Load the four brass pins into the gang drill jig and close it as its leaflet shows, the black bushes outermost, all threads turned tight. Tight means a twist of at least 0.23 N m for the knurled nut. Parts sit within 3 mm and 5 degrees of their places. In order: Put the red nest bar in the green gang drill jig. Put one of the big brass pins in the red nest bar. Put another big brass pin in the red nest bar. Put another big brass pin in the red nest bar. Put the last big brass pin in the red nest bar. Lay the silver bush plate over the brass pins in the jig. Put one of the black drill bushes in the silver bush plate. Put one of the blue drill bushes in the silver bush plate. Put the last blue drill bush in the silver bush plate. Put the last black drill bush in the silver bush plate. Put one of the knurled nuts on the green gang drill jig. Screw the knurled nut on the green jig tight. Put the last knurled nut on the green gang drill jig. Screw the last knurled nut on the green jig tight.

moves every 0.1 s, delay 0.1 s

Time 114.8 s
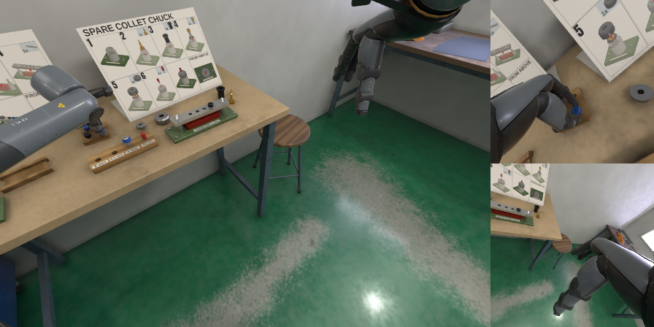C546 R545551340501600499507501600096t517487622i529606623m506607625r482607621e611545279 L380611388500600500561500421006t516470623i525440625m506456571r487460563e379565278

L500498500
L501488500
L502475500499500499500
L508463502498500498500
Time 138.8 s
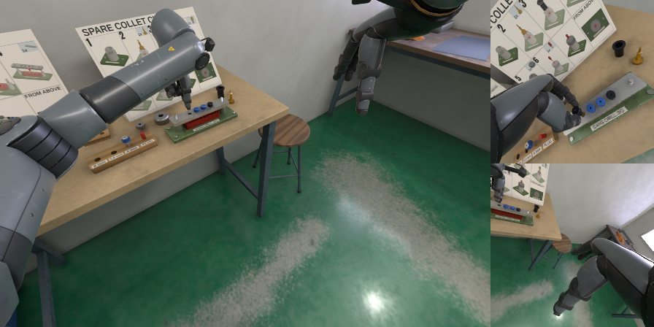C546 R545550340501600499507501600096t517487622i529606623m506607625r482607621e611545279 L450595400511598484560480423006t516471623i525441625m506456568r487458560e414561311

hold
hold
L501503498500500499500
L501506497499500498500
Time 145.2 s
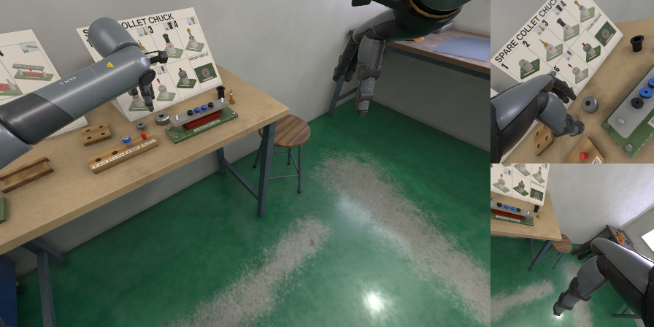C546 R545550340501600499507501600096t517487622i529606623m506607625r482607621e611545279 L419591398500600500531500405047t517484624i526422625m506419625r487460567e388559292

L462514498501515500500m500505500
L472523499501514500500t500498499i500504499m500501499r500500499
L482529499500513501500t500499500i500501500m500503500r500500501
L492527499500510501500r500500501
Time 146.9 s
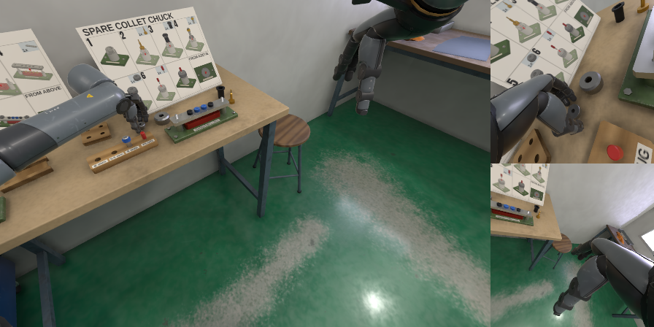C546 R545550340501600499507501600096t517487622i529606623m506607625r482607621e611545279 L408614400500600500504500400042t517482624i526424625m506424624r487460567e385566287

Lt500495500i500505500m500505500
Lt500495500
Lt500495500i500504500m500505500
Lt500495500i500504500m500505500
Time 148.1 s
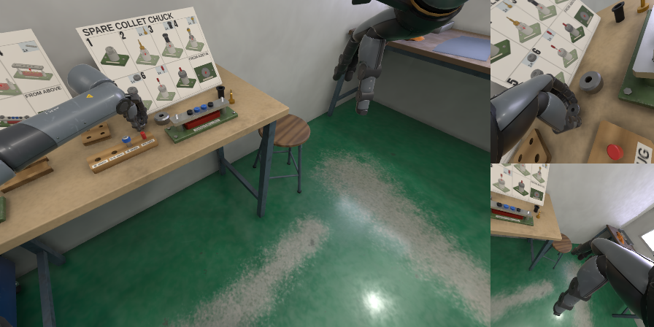C546 R545550340501600499507501600096t517487622i529606623m506607625r482607621e611545279 L408614400500600500504500400023t517473623i525432625m506434624r487460565e385566287

Lm500505499r500500497
Lr500500497
Lr500500497
hold
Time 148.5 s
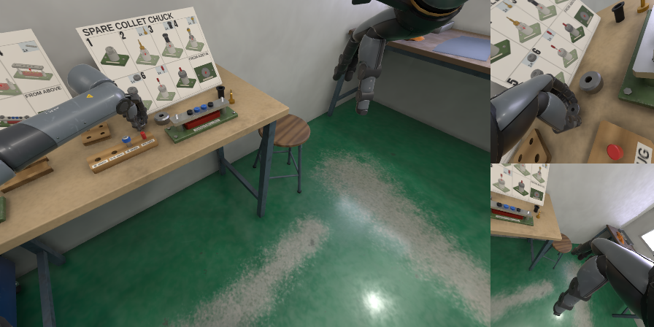C546 R545550340501600499507501600096t517487622i529606623m506607625r482607621e611545279 L408614400500600500504500400023t517472623i525433625m506434625r487460561e385566287

L499498499m500505498r500500497
L498488497500498500500
L496474496500495500500
L496458496500493500500r500499498e497483499
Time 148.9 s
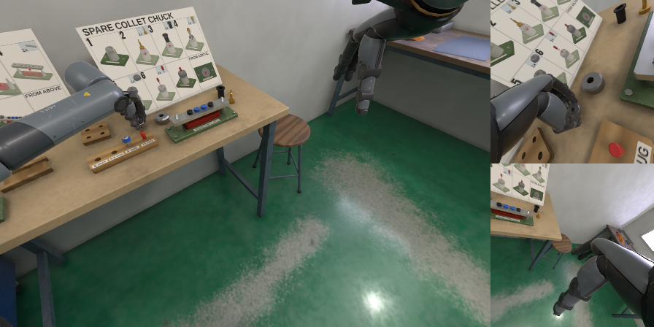C546 R545550340501600499507501600096t517487622i529606623m506607625r482607621e611545279 L408610399499600500506500400023t517473623i525433624m506435624r487460559e385565287

L501450497500491500500e500480504
L517456502500489500500e508486513
L535471507499489500500r500499499e517495521
L548485511499489501500e525501528
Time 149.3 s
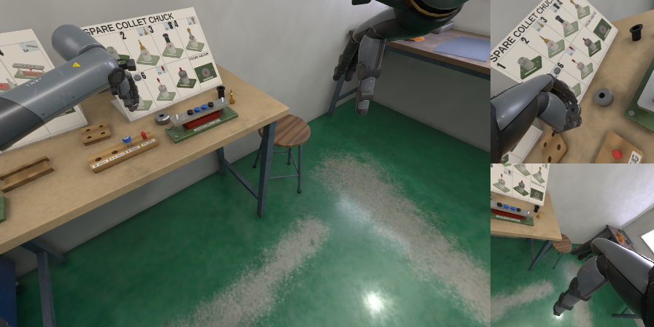C546 R545550340501600499507501600096t517487622i529606623m506607625r482607621e611545279 L414591400500600500522500403023t517473623i525433624m506435624r487459557e387559291

L554495512499490501500e530503530
L556500512499490500500e534503530
L556500513500490500500
L555500513500491500500
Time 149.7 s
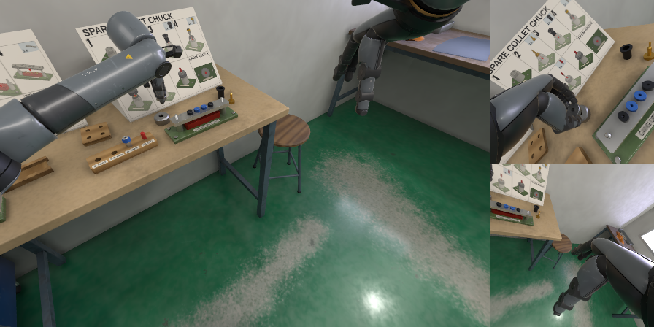C546 R545550340501600499507501600096t517487622i529606623m506607625r482607621e611544279 L434590404499600498536499407023t517473623i525433624m506435624r487458556e397559301

L557500512500491500500
L556500512500490501500
L555500512500490501500
L555500513500491500500e559489515
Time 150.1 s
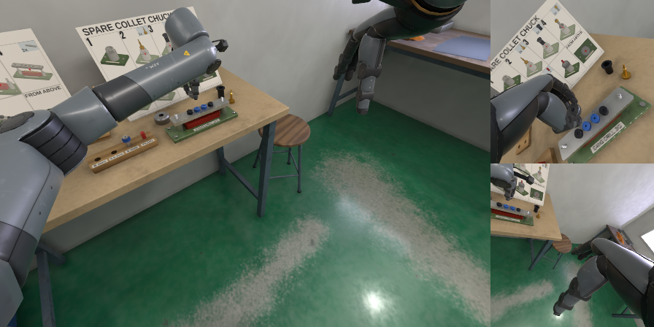C546 R545550340501600499507501600096t517487622i529606623m506607625r482607621e611545279 L459589410499600498549499413023t517473623i525433624m506435624r487458556e418559312

L552502514500491500500
L535505516500492500500
L516510517500494500500
L503507512
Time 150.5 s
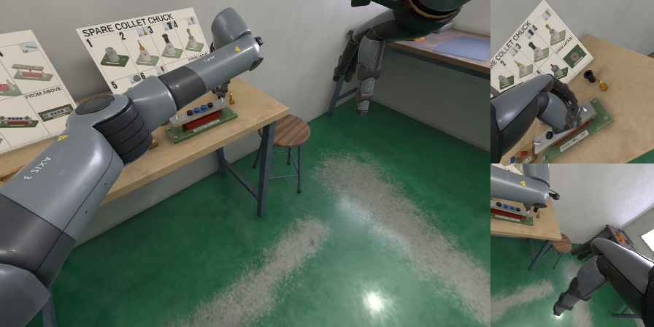C546 R545551340501600499507501600096t517487622i529606623m506607625r482607621e611545279 L477592417498600497560498420023t517473623i525433624m506435624r487458556e451555317

L499503505
hold
hold
hold
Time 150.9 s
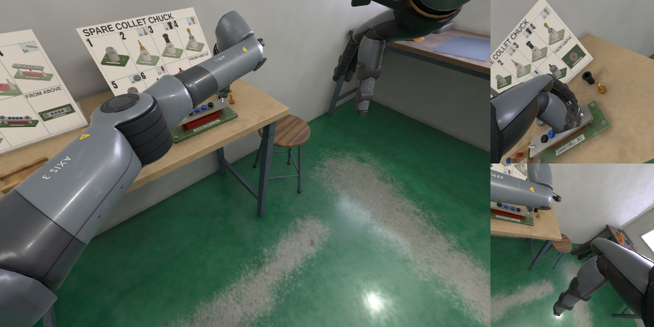C546 R545551340501600499507501600096t517487622i529606623m506607625r482607621e611545279 L478593418499600497561498421023t517473623i525433624m506435624r487458556e455554317

hold
L500502500501500500500
L500504499
L499504499
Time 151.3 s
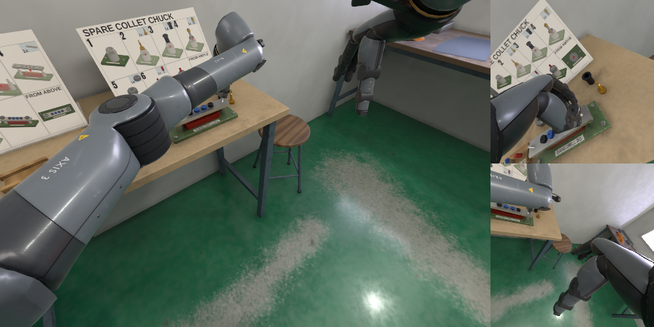C546 R545551340501600499507501600096t517487622i529606623m506607625r482607621e611545279 L478594418498600498561499420023t517473623i525433624m506435624r487458556e454555317

L498504500
L499503500
L499502500
L499502500
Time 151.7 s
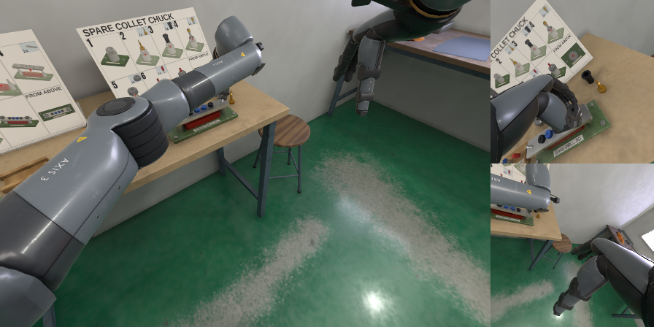C546 R545551340501600499507501600096t517487622i529606623m506607625r482607621e611545279 L477596418499600498561499421023t517473623i525433624m506435624r487458556e452556317

L500502500
hold
hold
hold
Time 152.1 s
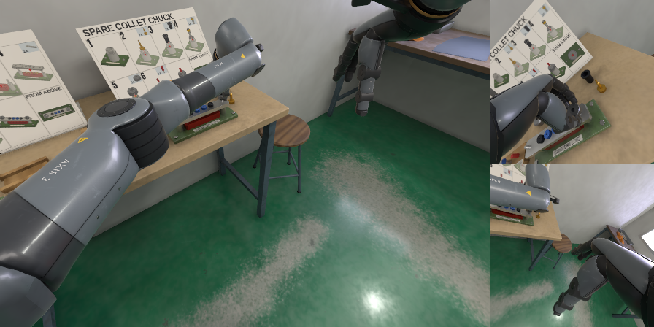C546 R545551340501600499507501600096t517487622i529606623m506607625r482607621e611545279 L477596418499600498561499421023t517473623i525433624m506435624r487458556e452556317

L500502499
L500505499t500493498i500504499m500503499r500499500
Lt500498500i500501500m500501500r500499500
Lt500501500i500499500m500499500r500501500
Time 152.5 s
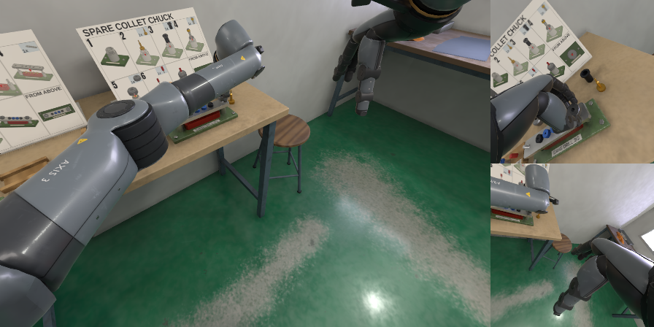C546 R545551340501600499507501600096t517487622i529606623m506607625r482607621e611545279 L477597418499600498561499421023t517473624i525433624m506435624r486457556e452557317

Lt500501500i500498500m500498500r500501500
Lt500501500i500498500m500498500
Lt500502500i500497500m500497500
Lt500502500
Li500499500
Lm500498500r500501504
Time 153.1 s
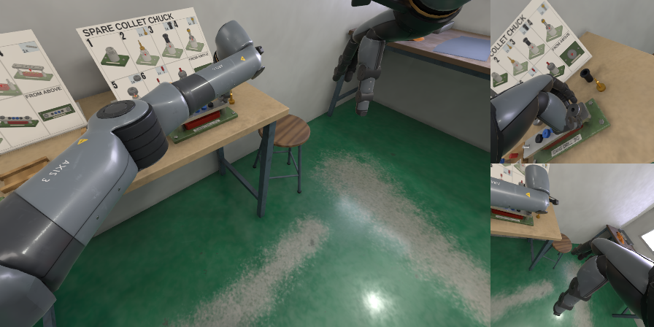C546 R545551340501600499507501600096t517487622i529606623m506607625r482607621e611545279 L477598418499600498561499421030t517476624i526429625m506431624r487458556e452557317

Lt500501500r500502506
Lr500501508
hold
Lr500500504
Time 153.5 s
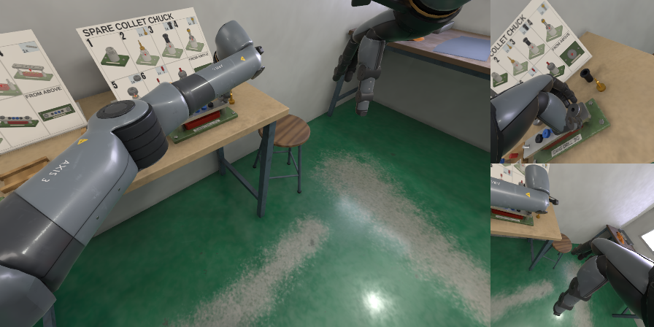C546 R545551340501600499507501600096t517487622i529606623m506607625r482607621e611545279 L477598418499600498561499421031t517477624i526429625m506429624r487460564e452557317

L500500498
L497500490501500499500
L493499480502500499500r500500501
L497498485
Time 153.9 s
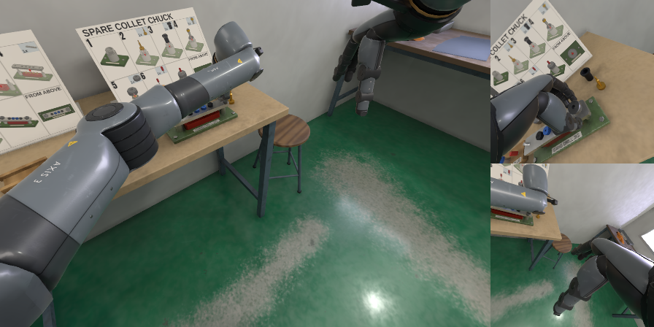C546 R545551340500600499507501600096t517487622i529606623m506607625r482607621e611545279 L476598415499600499561500421033t517477624i526425625m506429624r487460566e447559317

L510499500i499507499
L522499511i499508499
L529500515i499509499e552484496
L524503514499501500500i499511499e562480491
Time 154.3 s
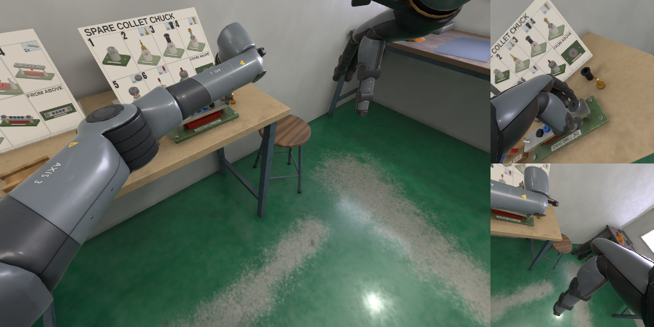C546 R545551340501600499507501600096t517487622i529606623m506607625r482607621e612545279 L480598416499600499561500421035t517477624i526424625m506426625r487460567e447559317

L513498510501501499500m500507499
L504492506i500499500m500510498
L499493502i500496500m500508498
L497497501m500507498
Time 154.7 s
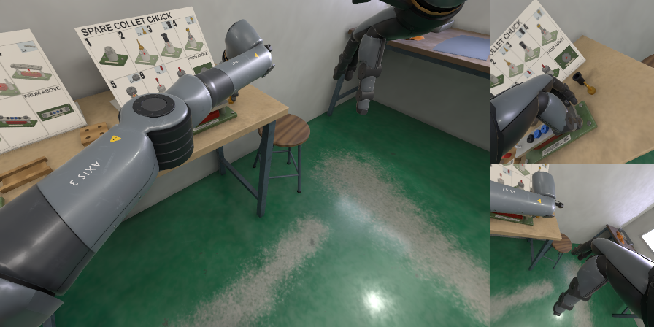C546 R545550340501600499507501600096t517487622i529606623m506607625r482607621e611545279 L484597420500600500561500420031t517477624i526431624m506427625r487460567e465553314

R499500500 L498498501e512500496
R499500500 L498498500e513500496
hold
hold
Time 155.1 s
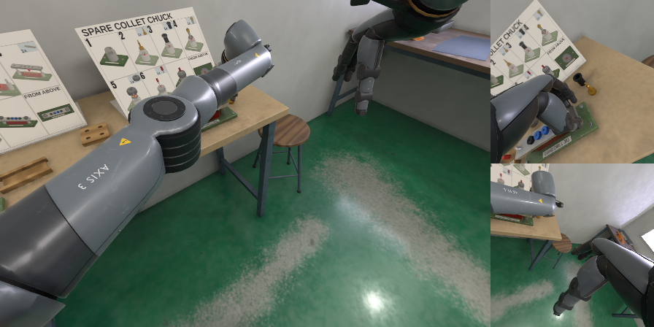C546 R544551341501600499507501600096t517487622i529606623m506607625r482607621e611545279 L483598420500600500560500420031t517477624i526429624m506430624r487460567e468554313

L492497499t500501500i500499500m500503499e467500509
L485496498t500505500i500495500m500498499e452502514
R499499499e500500499 L480495496501498500500m500497499e455503508
L484496493m500497499
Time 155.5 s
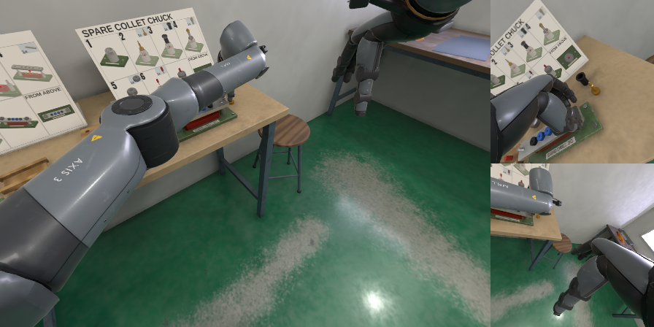C546 R545551341501600499507501600096t517487622i529606623m506607625r482607621e611545279 L479597419500600501561501421037t517480624i526426624m506428624r487460567e453555316

L492499494m500496501
R502499500
hold
hold
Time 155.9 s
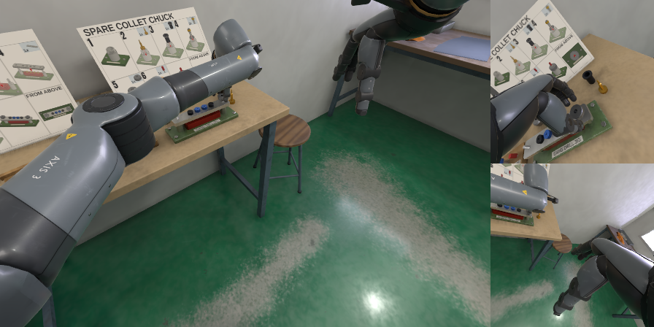C546 R545550340501600499507501600096t517487622i529606623m506607625r482607621e611545279 L476596418500600501561501421041t517482624i526424624m506425625r487460567e447555317

L501499500
L500500500
L498500499
R501500500 L497500499 B500500497
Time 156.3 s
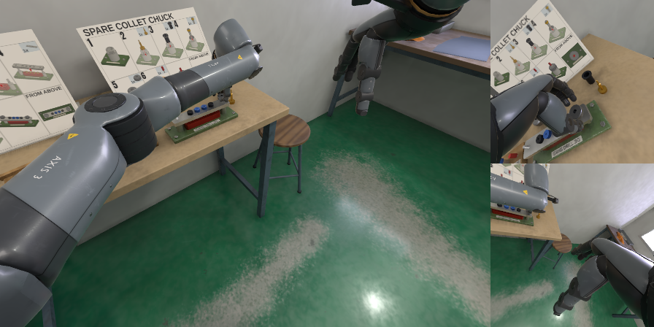C546 R545550340501600499507501600096t517487622i529606623m506607625r482607621e611545279 L477596418500600501561501421041t517482624i526424624m506425625r487460567e448555317

R502500499 L496500498 B501500495
R504500498500501500500 L495500497500499500500 B502500491
R505500498500502500500 L493500497 B502500488
R506500498 L492500496500499500500 B503500484
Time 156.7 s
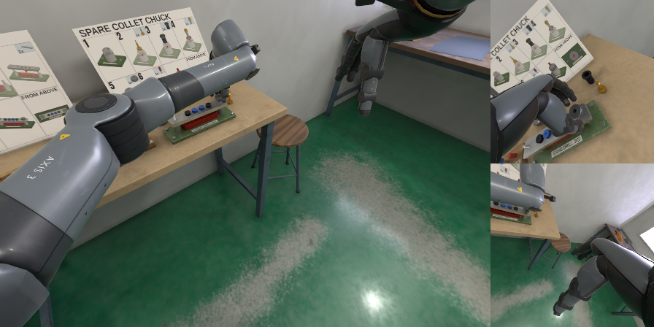C546 R546550340501600499508501600096t517487622i529606623m506607625r482607621e612545278 L475596417500600501562501422041t517482624i526424624m506425625r487460567e444555317

R507500497500501500500 L489500494500498500500 B504500483
R505500497500501500500 L483499493500497500500 B504500482
R503500498500501500500 L479500493500497500500 B504500480
R503499498500501500500 L477500492499497500500e475498496 B505500478
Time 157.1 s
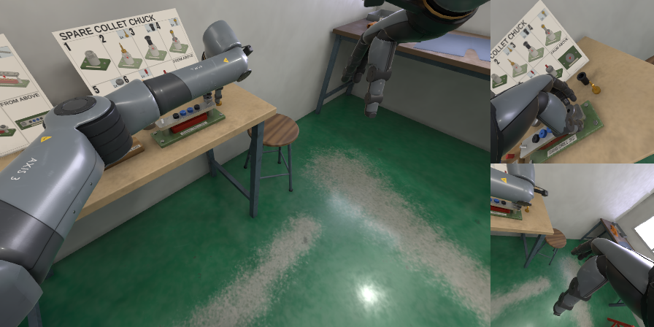C546 R548551339501600499510500600096t517487622i529606623m506607625r482607621e613545275 L467596414500600501565501424042t517482624i526424624m506423625r487460567e434556317

R503499498e501500498 L476500490499497500500 B505500477
R504500499 L475500490500496500500m500503499 B506500475
R503500499500501500500 L474499489500496500500m500504499 B506500475
R502501499 L471500487499496500500 B506500474
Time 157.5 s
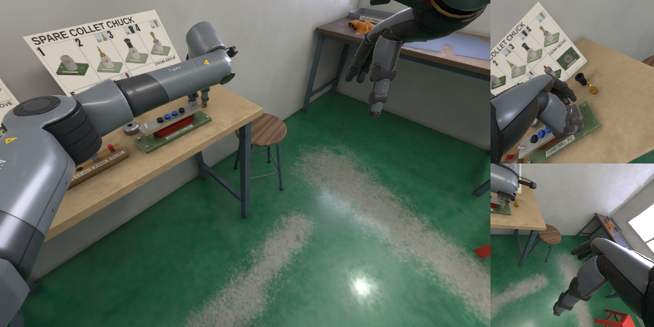C546 R550550338501600499510500599096t517487622i529606623m506607625r482607621e613544275 L457596411499600501569501427042t517482624i526424624m506422625r487460567e425555314

R501500499 L471500487499496499500m500505499 B505500475
L470500486500495500500 B506500476
R500499499 L471499486500495500500m500506499 B506500477
R499500501 L471500486499496500500 B505500477
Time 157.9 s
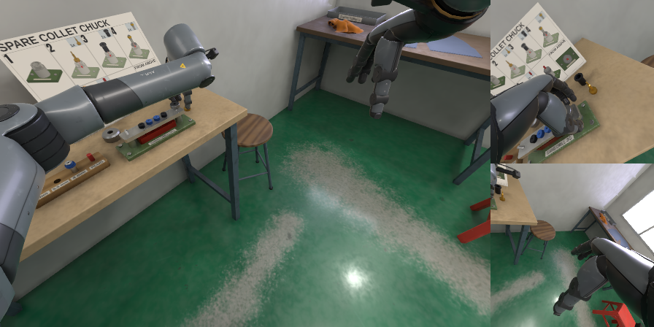C546 R550550338501600499511501599096t517487622i529606623m506607625r482607621e614544275 L444596406500600501573501432042t517482624i526424624m506422625r487460567e413556310

L473500486499496500500m500506499 B505500478
R498499499500499500500 L475499486500496500500m500506499 B504500481
R497499500 L475500487500495500500 B504500483
R496499501500499500500 L476499487499496500500m500507499 B504500486
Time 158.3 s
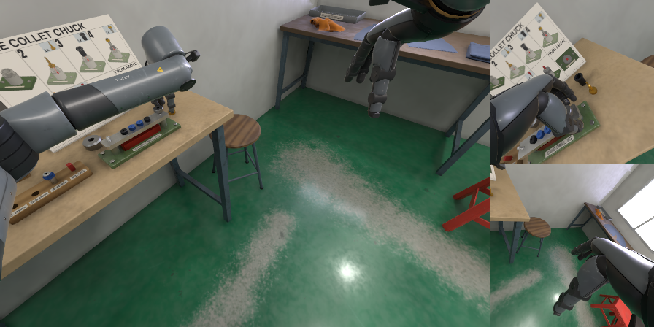C546 R549550338501600499510501599096t517487622i529606623m506607625r482607621e613544275 L433596400500600501577501436042t517482624i526424624m506423625r487460567e403556305

R495499501 L478500487499496500500 B503500489
R495500501500499500500 L481500489500496500500 B502500491
R495500500 L484499490500497500500m500505498 B502500494
R495499501500498500500 L488499493499498500500 B501500497
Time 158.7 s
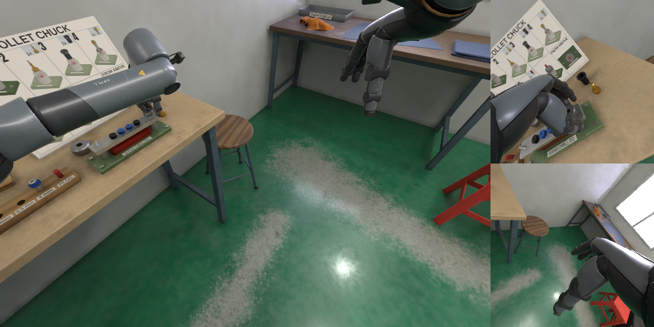C546 R547550339500600499509501600096t517487622i529606623m506607625r482607621e612545277 L423596395500600501581501441040t517482624i526424624m506426625r487460567e396556300

R494500502 L491500495499498500500
R495500502500499500500 L493500497m500501500
R496500501 L494499498500499500500m500498501
R498500501501499500500 L496500499m500496501
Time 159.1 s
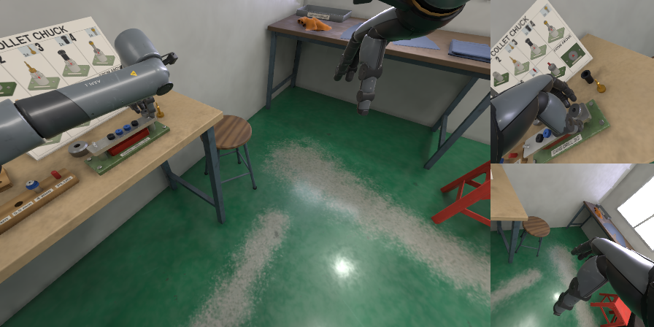C546 R545550340500600499507501600096t517487622i529606623m506607625r482607621e611545279 L420596394500600500582500442039t517482624i526424624m506429623r487460567e394556299

R499500501 L498500499m500496501
R500499500500500500500
hold
hold
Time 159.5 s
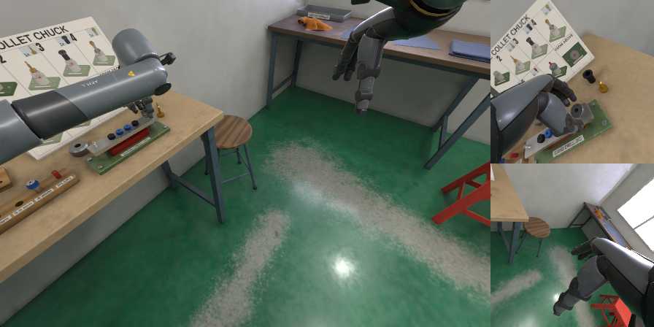C546 R544550340501600499506501600096t517487622i529606623m506607625r482607621e611545279 L419596393500600500582500442041t517482624i526424624m506425624r487460567e394556298

L502501502t500498500i500501500m500501500
L503502503500501500500i500500501
L503502503t500494499i500502500m500502499r500500499
Lt500497500i500503500m500503500r500499500
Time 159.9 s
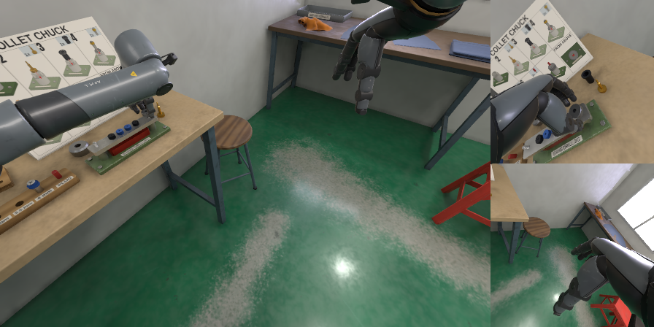C546 R544550340501600499506501600096t517487622i529606623m506607625r482607621e611545279 L420597394500600500581500442038t517480624i526425625m506426624r487460567e395556299

Lt500496500m500502500r500500499
Lt500501500r500500501
L499499497t500498500i500501500r500501500
L500499485t500494499i500503500m500503500r500500498
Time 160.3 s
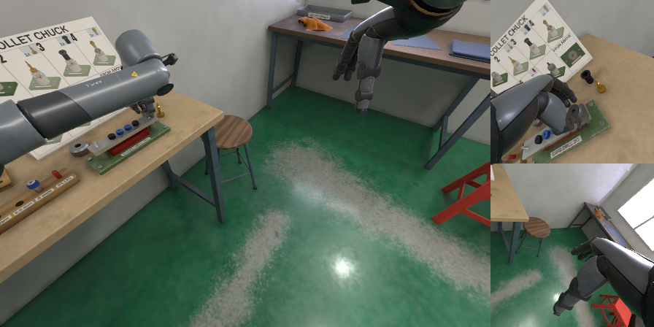C546 R544550340501600499506501600096t517487622i529606623m506607625r482607621e611545279 L420597394500600500581500442033t517478623i526428625m506428624r487460566e395556299

L502500478t501490498i500505499m500504499r500500497
L513500500t500501500i500501500m500501500r500500501
L523500526t500505501i500505500
L512500535i499506499
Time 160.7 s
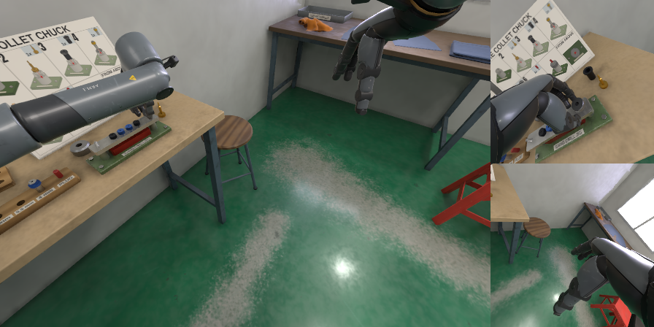C546 R545550341501600500506500600096t517487622i529606623m506607625r482607621e612545280 L424597395500600500582500443031t517474623i526426625m506427625r487460566e398557301

R504502502 L492501526i500505499m500502500
R502500499 L474500496i500501500m500502500e485494489
R498498497 L470499469i500499500e466493471
R496498497 L488499462
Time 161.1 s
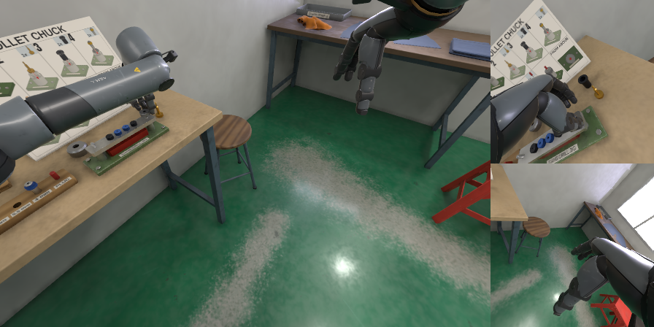C546 R545550340500600499506501600096t517487622i529606623m506607625r482607621e611545278 L417597394500600500581500441037t521483624i526430625m506429625r487460567e393555297

R496499499 L509500474
L528501506499500500500t498497499
L531502532t499499500
R504501502 L514501537
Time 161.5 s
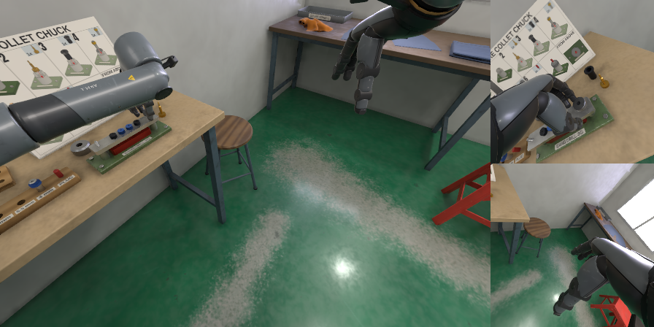C546 R544550341501600499506501600096t517487622i529606623m506607625r482607621e611545280 L424597394500600500582500443034t516477623i526426625m506427625r487460567e397556301

R504500500 L491500525i500504500
R502499498 L473499495i500501500
L471499469e466495471
R496499499 L489500463e471494473
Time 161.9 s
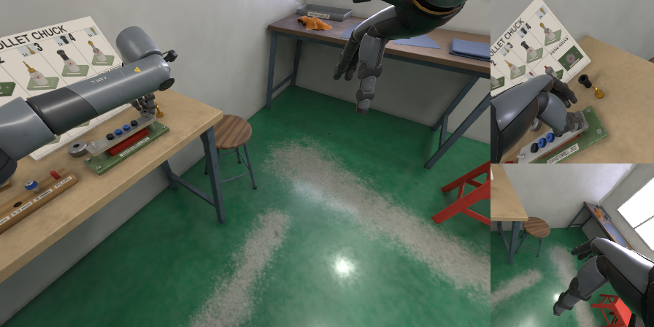C546 R545550340500600499506501600096t517487622i529606623m506607625r482607621e611544278 L417597394500600500581500442038t520483625i526430624m506429625r487460567e393556298

L510500475t496493499e489496490
R498500501 L528501505
L530501532t500499500
R503501502 L513501537
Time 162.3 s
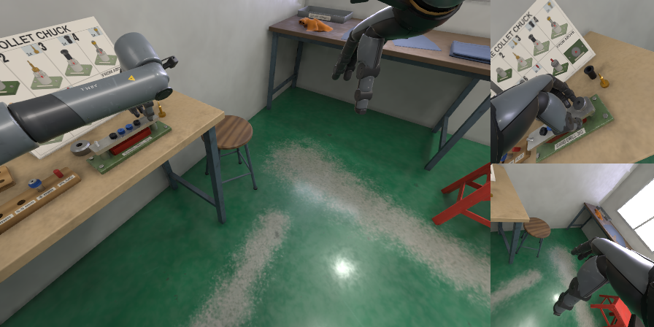C546 R544550341501600500506500600096t517487622i529606623m506607625r482607621e611545280 L422597392500600500582500443034t516477624i526424625m506429625r487460567e393556298

R504501500 L491500525i500504500
L474499495i500501500
L471499469
R497498499 L488500463
